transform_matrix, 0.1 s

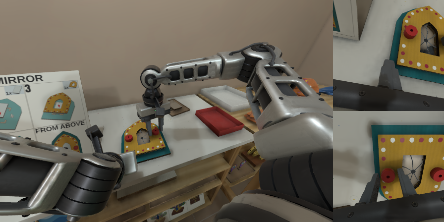R 409 -218 46, 0 0 -100, 9 100 0, 38. L 371 -62 23, 64 -21 -74, -31 -95 0, 0. Base. Head -37 32. Camera 112 -53 342, 68 -51 -53, -60 -80 0
right matrix: -0.996 0.090 0.001 0.409 0.090 0.996 0.004 -0.218 -0.001 0.004 -1.000 0.046; gripper: 0.038
left matrix: 0.706 -0.306 0.638 0.371 -0.225 -0.952 -0.208 -0.062 0.671 0.003 -0.741 0.023; gripper: 0.000
base: 0.000 0.000 0.000
head: -0.637 0.553

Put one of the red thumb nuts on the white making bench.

right matrix: -0.828 0.561 0.003 0.409 0.561 0.828 0.003 -0.218 -0.001 0.004 -1.000 0.045
left matrix: 0.711 -0.306 0.633 0.371 -0.227 -0.952 -0.206 -0.061 0.666 0.002 -0.746 0.020
